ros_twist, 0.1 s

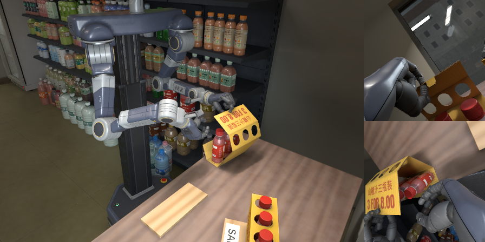R 437 49 211, -34 93 -13, 35 -1 -94, 16, tips 15 32 123, 23 63 125, 6 64 124, -10 40 65, -21 39 59. L 464 181 228, 85 1 -52, -52 -1 -85, 0, tips 18 -42 105, 19 -55 107, 6 -45 63, -10 -43 56, -22 -42 51. Base. Camera 1093 -604 735, -68 55 -48, 63 78 1

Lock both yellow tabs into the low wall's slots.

right_twist: {linear: {x: -0.028, y: 0.015, z: -0.003}, angular: {x: 0.05, y: 0.82, z: -0.65}}
right_gripper: {position: 0.024}
right_thumb: {thumb_x: 0.000, thumb_y: 0.000, thumb_z: 0.000}
right_index: {index_x: 0.000, index_y: 0.000, index_z: 0.000}
right_middle: {middle_x: 0.000, middle_y: 0.000, middle_z: 0.000}
right_ring: {ring_x: 0.000, ring_y: 0.000, ring_z: 0.000}
right_little: {little_x: 0.000, little_y: 0.000, little_z: 0.000}
left_twist: {linear: {x: -0.174, y: -0.001, z: -0.024}, angular: {x: 0.08, y: -0.56, z: 0.00}}
left_gripper: {position: 0.000}
left_thumb: {thumb_x: 0.000, thumb_y: 0.000, thumb_z: 0.000}
left_index: {index_x: 0.000, index_y: 0.000, index_z: 0.000}
left_middle: {middle_x: 0.000, middle_y: 0.000, middle_z: 0.000}
left_ring: {ring_x: 0.000, ring_y: 0.000, ring_z: 0.000}
left_little: {little_x: 0.000, little_y: 0.000, little_z: 0.000}
cmd_vel: {linear: {x: 0.000, y: 0.000}, angular: {z: 0.00}}
